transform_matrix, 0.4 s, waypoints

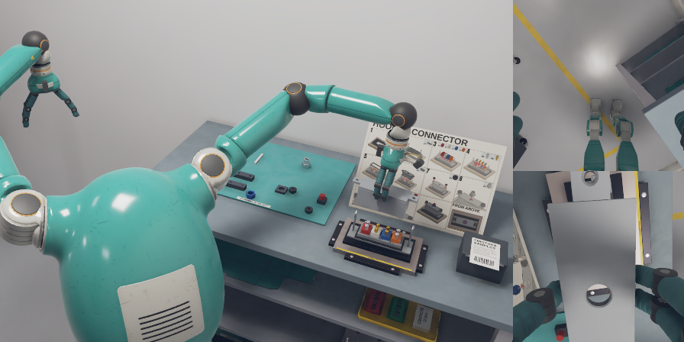R -121 -690 200, 0 2 -100, -55 84 2, 51, tips 0 -34 145, 12 34 147, -12 34 147. L 552 98 273, 0 0 -100, 0 -100 0, 126, tips 0 75 145, 12 -74 147, -12 -74 147. Base. Camera -999 208 1031, 73 -40 -55, -46 -89 4
right matrix: -0.837 -0.547 0.004 -0.121 -0.547 0.837 0.023 -0.690 -0.016 0.017 -1.000 0.200; gripper: 0.051; thumb: 0.000 -0.034 0.145; index: 0.012 0.034 0.147; middle: -0.012 0.034 0.147
left matrix: 1.000 -0.001 0.001 0.552 -0.001 -1.000 -0.001 0.098 0.001 0.001 -1.000 0.273; gripper: 0.126; thumb: 0.000 0.075 0.145; index: 0.012 -0.074 0.147; middle: -0.012 -0.074 0.147
base: 0.000 0.000 0.000

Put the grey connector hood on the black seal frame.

right matrix: -0.789 -0.615 0.003 -0.141 -0.615 0.789 0.024 -0.692 -0.017 0.017 -1.000 0.144; gripper: 0.036; thumb: 0.000 -0.006 0.136; index: 0.012 0.012 0.141; middle: -0.012 0.011 0.141
left matrix: 1.000 -0.001 0.000 0.552 -0.001 -1.000 0.000 0.098 0.000 0.000 -1.000 0.274
base: -0.001 0.000 -0.001
